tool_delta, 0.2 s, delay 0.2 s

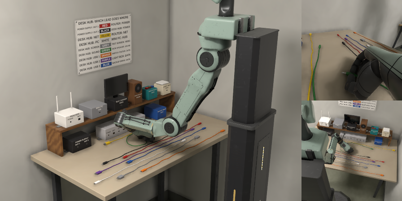R -23 983 2241, 6 83 55, 100 -6 -1, 0, tips 24 42 127, 26 66 130, 8 52 87, -14 49 78. Base. Camera 1760, 0 32 95, 100 0 0

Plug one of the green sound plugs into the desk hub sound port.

R507501490500501500500t501523488i503479486m500500495r500500496 B500500500
